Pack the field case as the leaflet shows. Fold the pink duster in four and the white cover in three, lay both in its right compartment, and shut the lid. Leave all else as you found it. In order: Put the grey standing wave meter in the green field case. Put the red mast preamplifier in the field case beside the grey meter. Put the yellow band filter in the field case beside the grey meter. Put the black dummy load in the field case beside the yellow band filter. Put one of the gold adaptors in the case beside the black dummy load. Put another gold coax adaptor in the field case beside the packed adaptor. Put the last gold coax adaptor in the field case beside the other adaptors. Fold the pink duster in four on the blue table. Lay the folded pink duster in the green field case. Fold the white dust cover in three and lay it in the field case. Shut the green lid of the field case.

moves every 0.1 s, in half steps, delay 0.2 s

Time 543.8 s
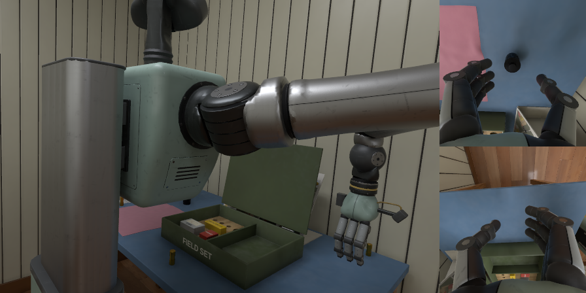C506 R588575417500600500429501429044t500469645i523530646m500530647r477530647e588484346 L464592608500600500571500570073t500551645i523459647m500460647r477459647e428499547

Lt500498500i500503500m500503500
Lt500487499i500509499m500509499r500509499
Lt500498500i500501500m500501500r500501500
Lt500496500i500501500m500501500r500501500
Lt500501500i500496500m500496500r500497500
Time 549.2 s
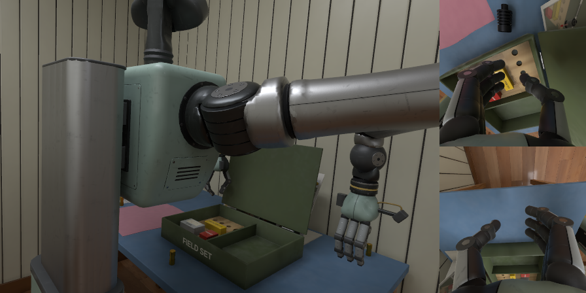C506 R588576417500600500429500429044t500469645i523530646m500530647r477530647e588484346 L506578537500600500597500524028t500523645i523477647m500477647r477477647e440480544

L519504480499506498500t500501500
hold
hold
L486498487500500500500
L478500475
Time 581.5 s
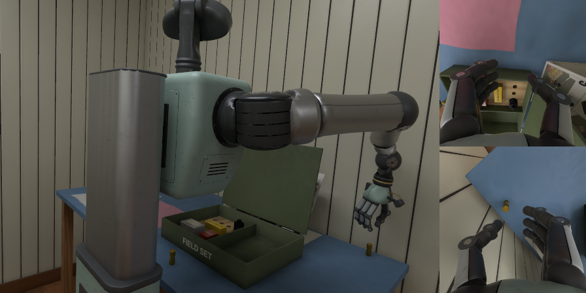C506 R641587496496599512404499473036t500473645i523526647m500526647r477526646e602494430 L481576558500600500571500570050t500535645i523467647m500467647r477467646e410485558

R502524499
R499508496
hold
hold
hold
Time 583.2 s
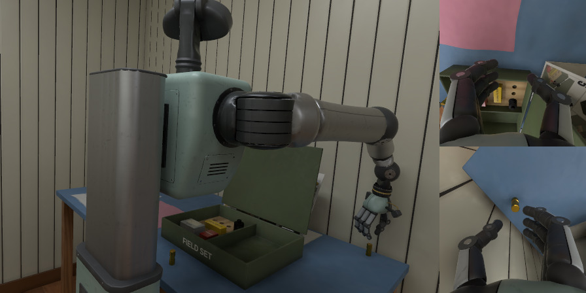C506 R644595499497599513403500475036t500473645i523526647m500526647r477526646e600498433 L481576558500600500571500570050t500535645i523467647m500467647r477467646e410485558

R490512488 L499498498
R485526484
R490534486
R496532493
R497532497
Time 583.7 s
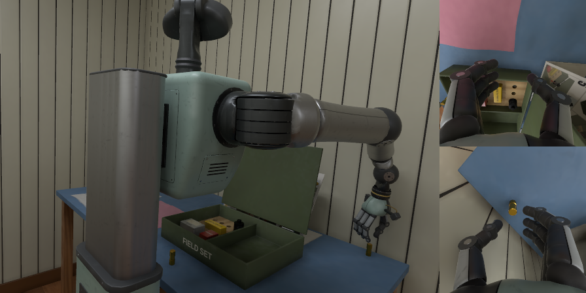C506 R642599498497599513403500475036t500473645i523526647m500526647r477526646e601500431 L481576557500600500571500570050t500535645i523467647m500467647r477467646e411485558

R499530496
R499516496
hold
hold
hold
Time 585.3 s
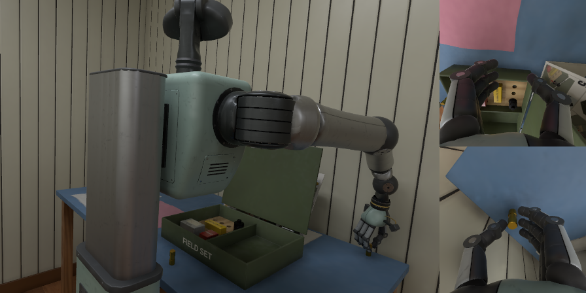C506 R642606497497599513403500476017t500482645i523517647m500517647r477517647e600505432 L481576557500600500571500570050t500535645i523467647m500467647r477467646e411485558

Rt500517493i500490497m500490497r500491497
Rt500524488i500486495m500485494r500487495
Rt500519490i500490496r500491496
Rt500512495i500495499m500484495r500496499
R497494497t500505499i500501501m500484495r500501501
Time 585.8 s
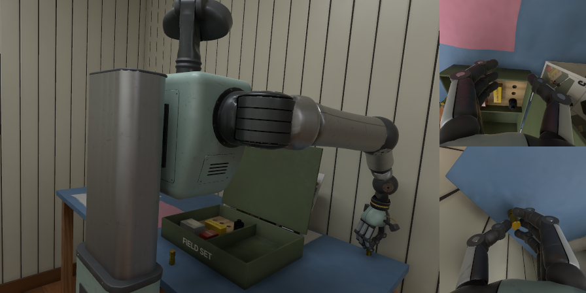C506 R642606497497599513403500476011t500492641i523505643m500520648r477505643e600505432 L481576557500600500571500570050t500535645i523467647m500467647r477467646e411485558

R497474497t500501500i500503502m500485495r500503502
R499452496t500500501i500505502m500487496r500504502
R498432494t500499501i500505502m500489497r500505502
R494420493501500502500t500499501i500504502m500491497
R483418484t500499500i500504501r500504501
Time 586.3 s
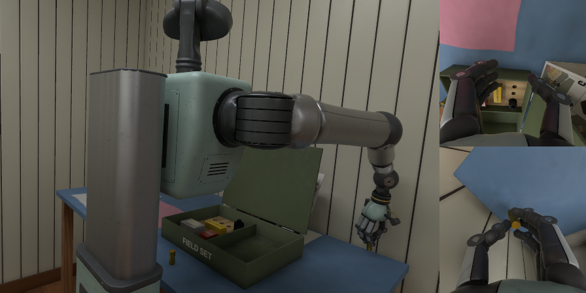C506 R642597497497599514403500476013t500487644i523508645m500518648r477509645e602499430 L481576557500600500571500570050t500535645i523467647m500467647r477467646e410485558

R470424469m500493498r500503501
R449442448m500495498e521454421
R432456432t500501500m500496499r500502501e520460405
R429466429t500502499m500495498r500501500
R436470438t500504499
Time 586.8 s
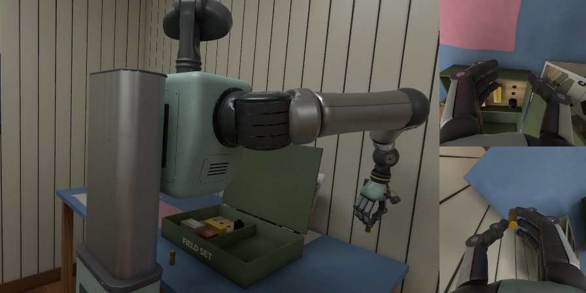C506 R632579487497599514403500476014t500484645i523512646m500515647r477513646e607486410 L481576557500600500571500570050t500535645i523467647m500467647r477467646e410485558

R449478453
R465484465t500505498i500499500r500499500
R480492483m500494498
R494496493
hold
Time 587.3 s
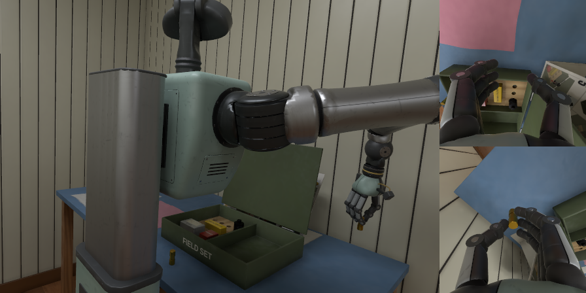C506 R621574476497599514403500476013t500485645i523511646m500516647r477513646e608483395 L481576557500600500571500570050t500535645i523467647m500467647r477467646e411485558

hold
hold
Rt500503499m500495498 B495504500
B486510500
Ri500501500 B476518500
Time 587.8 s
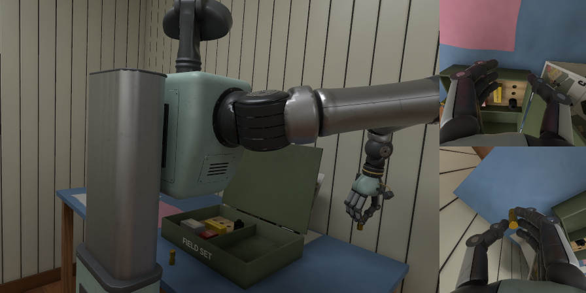C506 R620574476496599514403500476013t500485645i523511646m500516647r477512646e607483396 L481576557500600500571500570050t500535645i523467647m500467647r477467646e410485558

Rm500494498 B468524500
B460530500
Rm500493498 B454535501
Rt500504499i500499500 B451537501
R498500501 B449538500
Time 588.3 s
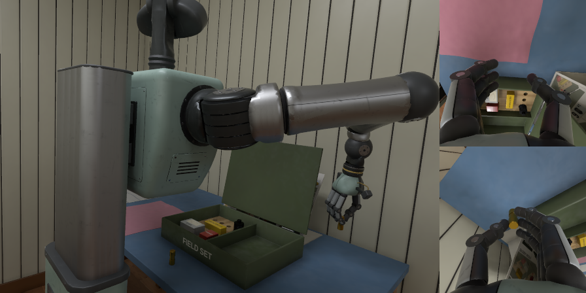C506 R597574473496599514403500476013t500485645i523512646m500516647r477512646e584483392 L457576554500600500571500570050t500535645i523467647m500467647r477467646e386485555

B448539500
Rm500494498 B450537500
Rt500503499 B454534501
Rt500502499i500501500m500495498r500501500 B460530501
Rt500501499 B467525500
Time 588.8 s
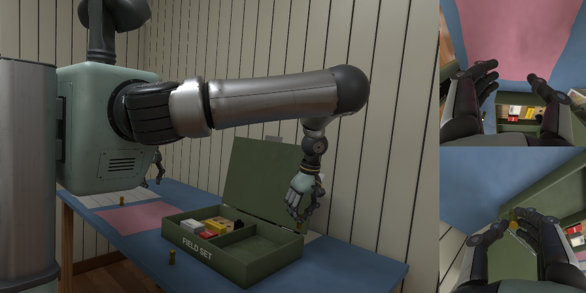C506 R563574469497599514403500475013t500485645i523511646m500516647r477512646e551483388 L423576550500600500571500570050t500535645i523467647m500467647r477467646e353485550

Rm500495499 B476518500
Rt500503499 B485511500
Rt500506498i500499500m500494498r500498500
Rt500509497i500497499m500492497r500497499
Rt500508497
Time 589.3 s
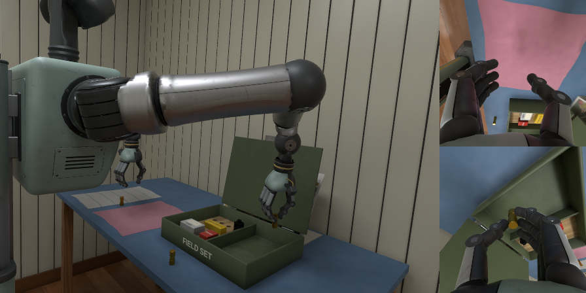C506 R548574467497599514403500475013t500484645i523511646m500515647r477513646e537483387 L409576548500600500571500570050t500535645i523467647m500467647r477467646e339484549

Rt500506498i500499500m500493498
Rt500504499m500493498r500501500
Rt500502500i500501501
Rt500501500i500502501m500494498r500502501
hold
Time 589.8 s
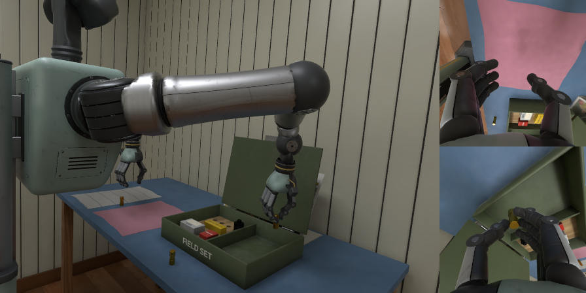C506 R549574467496599514403500475013t500485645i523510646m500516648r477511645e537483386 L409576548500600500571500570050t500535645i523467647m500467647r477467646e339485549

Rt500501499m500495498
Ri500501500r500501500
R497498503i500501500
R487496520i500501500m500496499
R479494542t500504499m500495499
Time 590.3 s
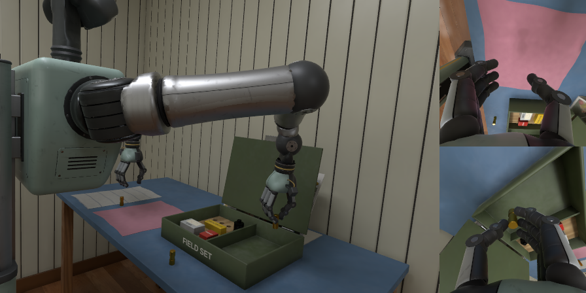C506 R549574467496599514403500475014t500484645i523512646m500515647r477513646e537483387 L410576548500600500571500570050t500535645i523467647m500467647r477467646e339485549

R470492567t500507498i500498499m500494498r500498500
R461492586m500493498
R456492598
R454492599t500504499m500494498
R450494600t500502499i500501500m500494498r500501500e465496602
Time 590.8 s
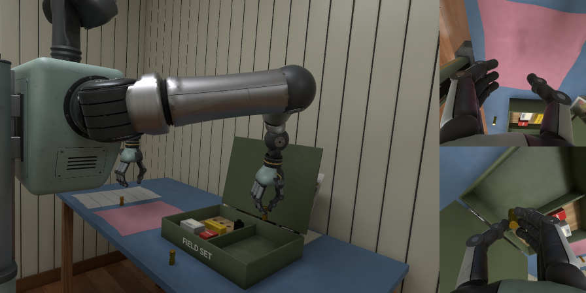C506 R541573487496599513403500475013t500485645i523510646m500516648r477511646e534483405 L410576548500600500571500570050t500535645i523467647m500467647r477467646e339484549

R447502599m500495498
R444514595t500501499r500502500
R442526588t500501500i500501501
R442532586
R446536578t500505499i500499500m500494498r500499500
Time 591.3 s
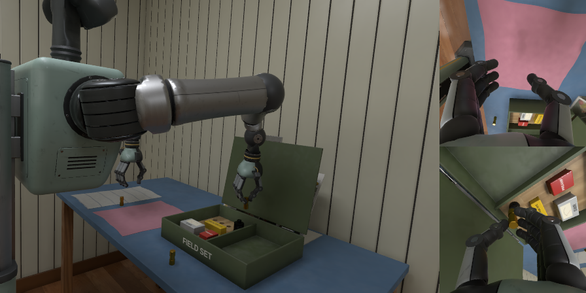C506 R526576513496599513403499475014t500484645i523511646m500515647r477513646e523485431 L409576548500600500571500570050t500535645i523467647m500467647r477467646e339484549

R457540558t500506498
R468544541t500505498
R485550519t500503499m500495498
R495552506t500502499i500501500r500501500
R501546498
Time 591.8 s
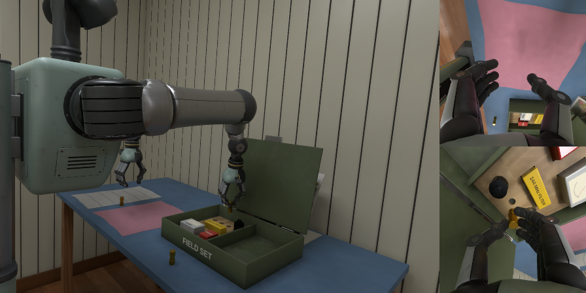C506 R515588529496599513403499475013t500485645i523511646m500516647r477512646e511494447 L409576548500600500571500570050t500535645i523467647m500467647r477467646e339484549

R501532496t500501500m500496499
R499516496m500496499
Rt500504499m500495499
Ri500499500r500499500
R499498496
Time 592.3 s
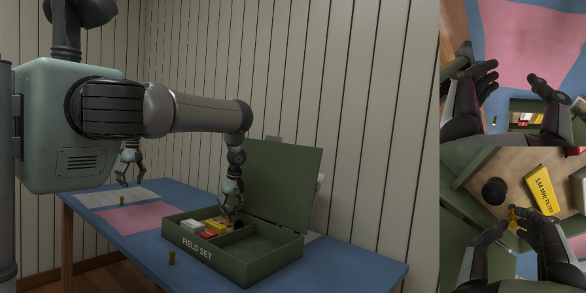C506 R515596529496599514403500475014t500484645i523512646m500515647r477513646e510499448 L409576548500600500571500570050t500535645i523467647m500467647r477467646e339484549

Rt500503499i500500501r500500501
Rt500502499i500501500r500501500
Rt500501499i500501500m500496498r500501500
hold
hold
Rt500503499m500496499
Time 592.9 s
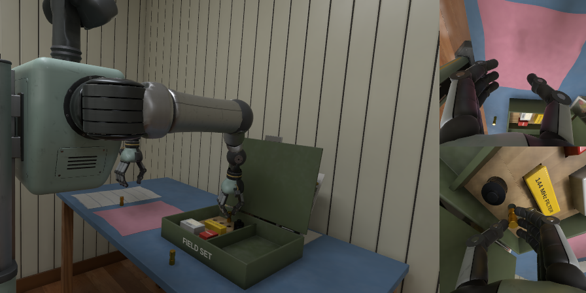C506 R515596529496599514403500475014t500484645i523512646m500515647r477513646e510499448 L409576548500600500571500570050t500535645i523467647m500467647r477467646e339484549

R499500496t500506498i500498500m500495499r500498500
R503508495501500504500t500508497i500498499m500494498r500497499
R505514496502500506500i500498499r500498499
R503514497t500505499m500494498
R499510498t500502499i500501500m500494498r500501500
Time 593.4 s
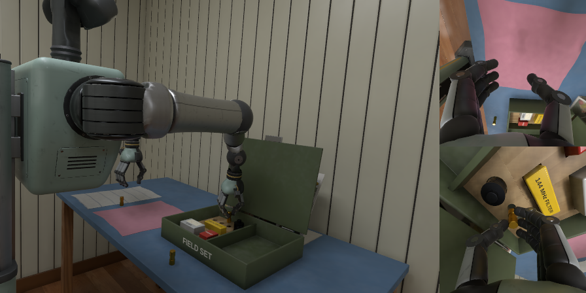C506 R516597529495599514403498475013t500485644i523511646m500516647r477511646e511501448 L409576548500600500571500570050t500535645i523467647m500467647r477467646e339484549

R499504496t500502500
Rt500501500i500501501
Rr500501501
Rm500495498
Ri500501500
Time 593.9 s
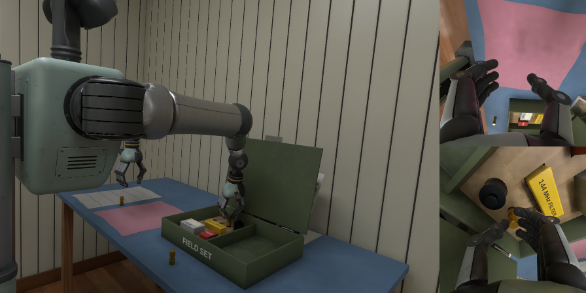C506 R516599529494599514403497475014t500484645i523511646m500516647r477512645e510502448 L409576548500600500571500570050t500535645i523467647m500467647r477467646e339484549

Rt500502499m500496499r500501500
hold
Rt500501499
hold
Rt500502499
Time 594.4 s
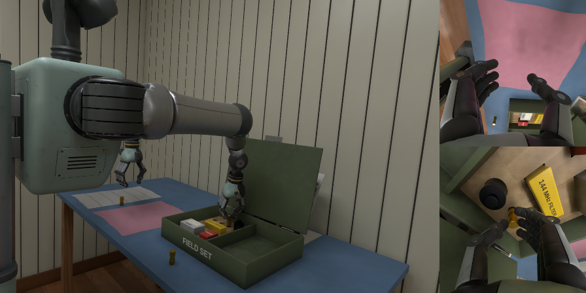C506 R516599529494599514403497475014t500484645i523512646m500516647r477513646e510502448 L409576548500600500571500570050t500535645i523467647m500467647r477467646e339484549

Rt500505499i500499500m500495499r500499500
R498500494501498498500t500507498i500498499m500494498r500498499
hold
R498500494501500498500t500505499i500499500r500499500
Rt500503499m500494498
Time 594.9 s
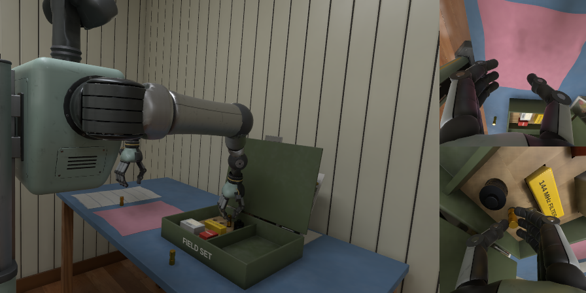C506 R516600529495599515403499474013t500485645i523511646m500516648r477512646e511502448 L409576548500600500571500570050t500535645i523467647m500467647r477467646e339484549

Rt500502499i500501500m500495498r500501500
Rt500501499i500501500r500501500
hold
Ri500501501
Rt500503499
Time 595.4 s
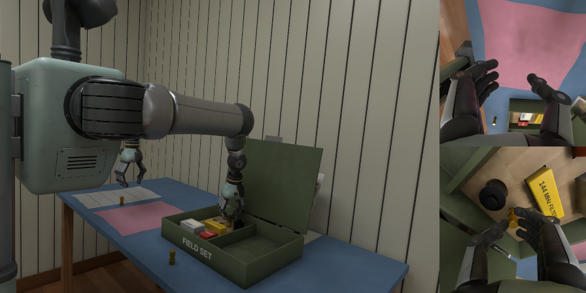C506 R516600529496599515403499475014t500484645i523511646m500515647r477512646e511502447 L409576548500600500571500570050t500535645i523467647m500467647r477467646e339484549

Rt500505498i500499500m500494498r500499500
hold
hold
R499498498499500502500t500504499
R501498498497500505500
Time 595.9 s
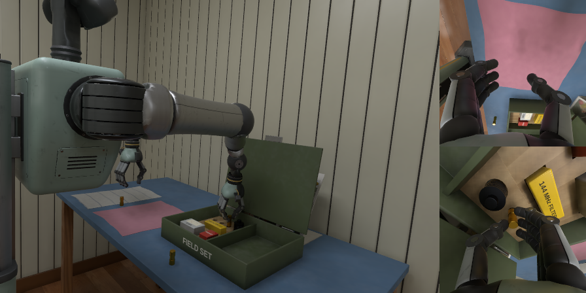C506 R516600529495599515403499475013t500485645i523511646m500515647r477512646e511502447 L409576548500600500571500570050t500535645i523467647m500467647r477467646e339484549

R501502496
R499506496
R499510496t500503499m500495498
R499508496r500501500
R499504496t500502499i500501500
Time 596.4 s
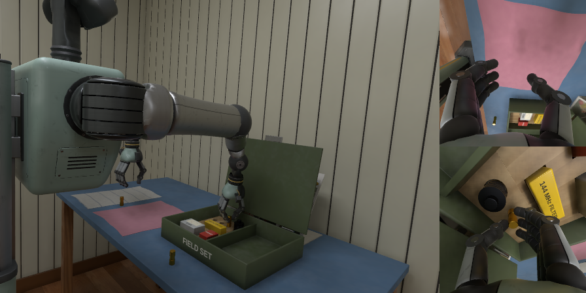C506 R516601529493599514403497475013t500485645i523511646m500515647r477512646e510503449 L409576548500600500571500570050t500535645i523467647m500467647r477467646e339484549

hold
R501498496
Rt500504499i500499500m500494498r500499500
Rt500507498i500498499m500493498r500498500
hold
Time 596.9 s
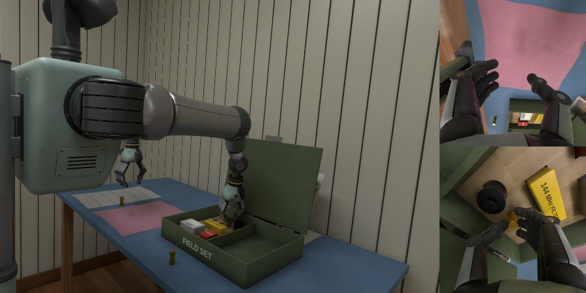C506 R516602529493599514403497475013t500484645i523512646m500515647r477512646e510504449 L409576548500600500571500570050t500535645i523467647m500467647r477467646e339484549

hold
Rt500504499m500493498
Rt500502499i500501500m500494498r500501500
Rt500501500i500501501r500502500
R499498496t500501500i500502501m500495499
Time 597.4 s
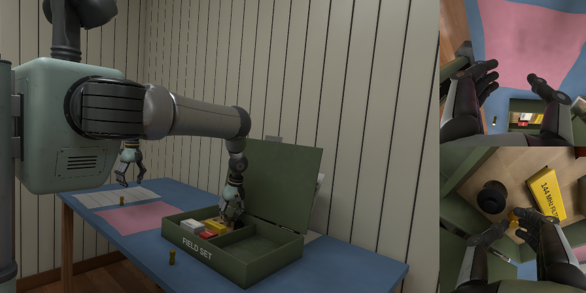C506 R516602529493599514403497475013t500485645i523510645m500516647r477511646e510504449 L409576548500600500571500570050t500535645i523467647m500467647r477467646e339484549

R499502496t500501500r500502501
R499506496
R499508496
R499506498m500496498
R499504496
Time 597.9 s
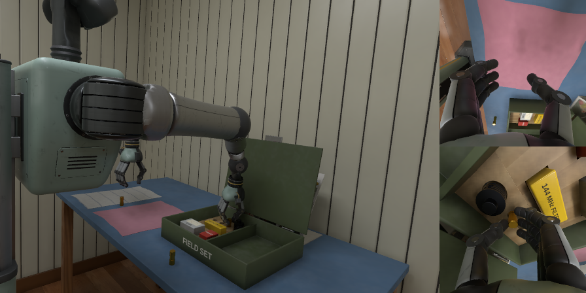C506 R516603529493599514403497475014t500484645i523512646m500515648r477513647e509504449 L409576548500600500571500570050t500535645i523467647m500467647r477467646e339484549

hold
Rt500501499m500497499
hold
Lt500498500i500502500m500502500r500501500
Rt500501500m500499500 Lt500495500i500505500m500505500r500505500
Rt500500501m500501500 Li500505500m500505500
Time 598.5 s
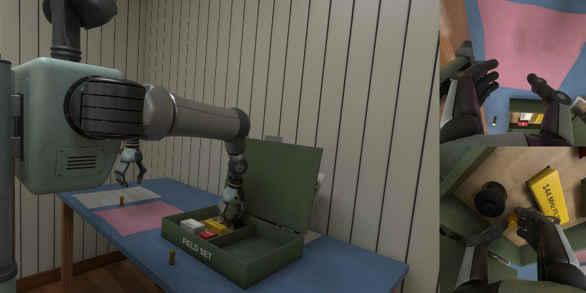C506 R516604529493599514403497475014t500484645i523512646m500515647r477514647e509505449 L409576548500600500571500570049t500535645i523467647m500467647r477467646e339484549

Rt500499500i500501500r500501500 Lt500495500i500505500m500505500r500505500
Rt500499500i500502500m500501500r500502500 Li500502500m500502500r500501500
Rt500498500i500502500m500501500 Lt500487497i500507499m500507499r500506499
Rt500497500i500504500m500503500r500504500 Lt500498500i500502500m500501500r500502500
Rt500494500i500507500m500506500r500507500 Lt500491498i500506499m500505499r500505499
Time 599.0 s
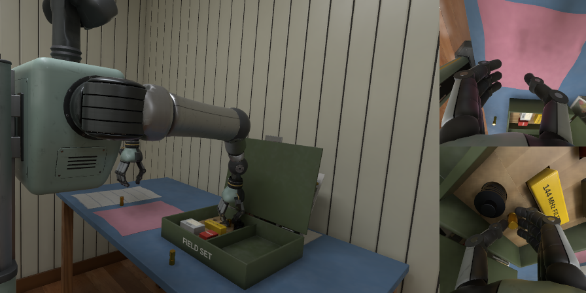C506 R516604529493599514403497475017t500482646i523513646m500517647r477515647e509505449 L409576548500600500571500570036t500528645i523473647m500474647r477473646e339484549

Ri500508500 Lt500503501i500499500m500498500r500499500
Rm500503499
Rt500498499 Lr500498501
hold
R501494498 L502498493
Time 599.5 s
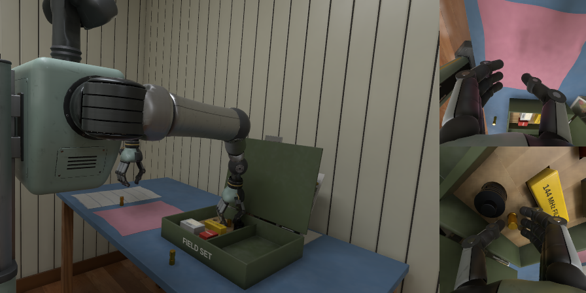C506 R516604529493599514403497475027t500477645i523521646m500522647r477522647e509505449 L409576548500600500571500570034t500526645i523475646m500474646r477474646e339484549

R499480496 L513500480500504500500t500501500
R499462496 L526502461500510500500
R501450496 L539504441500516500500
R500444494 L551506425500518500500
R499434484 L558506414500520500500e593476513
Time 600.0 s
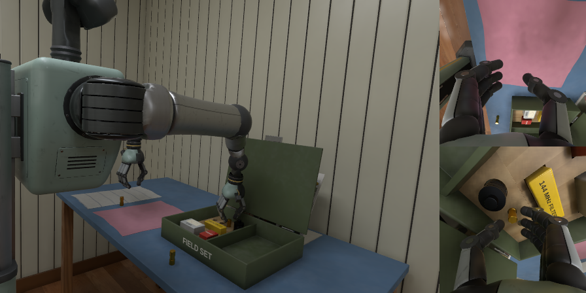C506 R516597529494599514403497475028t500476645i523522646m500522646r477522647e511501448 L415577541500600500576500565035t500527645i523475646m500474646r477473647e346483550

R503428466498498501500e525448472 L561506409500522500500
R508444433498492499500 L562508405500524500500
R513470400495486497500 L563508402500524500500
R517488385496484499500 L564508404500524500500
R517488385496482499500 L564508406499524498500
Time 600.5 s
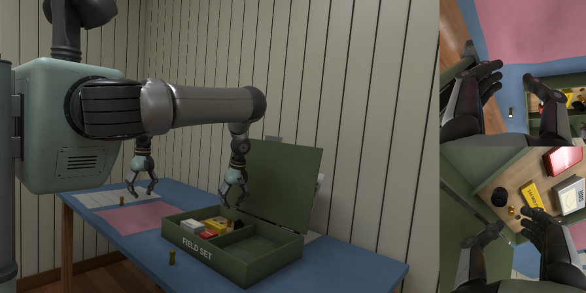C506 R518583515494599512405498470028t500476645i523522646m500522646r477522647e521489435 L431579517500600500588500548035t500527645i523475646m500474646r477473647e375478552

R515490385495482497500 L563508409499522498500e614498471
R514490383495482497500 L561508407500524500500e619498459
R515490381496484499500 L561508407500524500500e615502450
R515490381495484497500 L563508407498524501500
R516490383495484497500e517484408 L564508406499524498500
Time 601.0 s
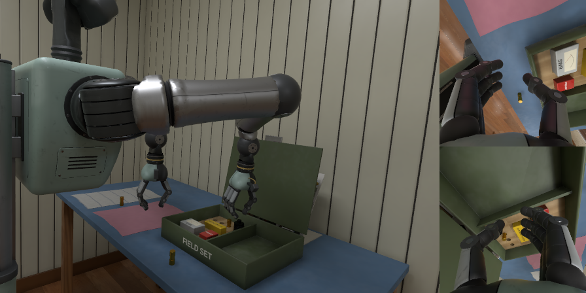C506 R523581484495600508411499455028t500476645i523522646m500522646r477522647e534485408 L449582492499600501596500527035t500527645i523475646m500474646r477473647e408477543

R515490385495484497500 L561508409499522498500
R513490386495482497500 L559510410499522498500
R513490388495482497500 L557514415500522500500
R515490385495484497500 L546528428500520500500
R513490386495484497500 L534542446499516498500
